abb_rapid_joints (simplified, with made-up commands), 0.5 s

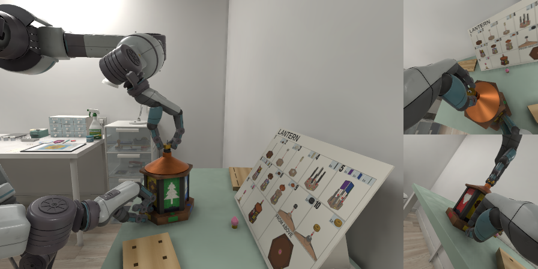R joints 14 52 -34 113 144 -6 -106, 542 -137 31, 47 48 -74, 52 53 67, 0, tips 21 44 153, 24 73 155, 9 54 93. L joints 111 17 -108 115 57 -97 129, 598 -72 223, 1 0 -100, -88 -47 -1, 19, tips 22 -38 153, 34 -78 155, 9 -77 154. Torso joints 521. Base. Camera 657 -726 371, 7 98 -18, 100 -7 2
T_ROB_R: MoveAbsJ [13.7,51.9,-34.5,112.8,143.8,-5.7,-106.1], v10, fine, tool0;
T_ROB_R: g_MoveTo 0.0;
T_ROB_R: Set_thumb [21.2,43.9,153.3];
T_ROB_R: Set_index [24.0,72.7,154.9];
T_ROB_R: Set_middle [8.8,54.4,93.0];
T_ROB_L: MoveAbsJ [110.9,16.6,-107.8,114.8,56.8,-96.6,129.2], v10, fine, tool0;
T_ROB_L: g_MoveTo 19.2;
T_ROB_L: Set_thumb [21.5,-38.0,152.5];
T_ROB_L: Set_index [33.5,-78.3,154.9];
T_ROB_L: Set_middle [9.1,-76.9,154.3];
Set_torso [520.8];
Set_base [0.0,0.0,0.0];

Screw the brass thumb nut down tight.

T_ROB_R: MoveAbsJ [13.7,51.7,-34.8,112.4,143.7,-5.7,-106.1], v10, fine, tool0;
T_ROB_R: Set_index [24.0,68.3,153.5];
T_ROB_R: Set_middle [8.9,54.5,93.1];
T_ROB_L: MoveAbsJ [116.0,28.4,-114.7,120.3,46.7,-57.3,82.7], v100, fine, tool0;
T_ROB_L: g_MoveTo 4.1;
T_ROB_L: Set_thumb [22.4,-51.0,148.8];
T_ROB_L: Set_index [31.9,-67.5,152.0];
T_ROB_L: Set_middle [8.9,-68.9,151.4];
Set_torso [521.6];
Set_base [0.0,-0.1,0.0];
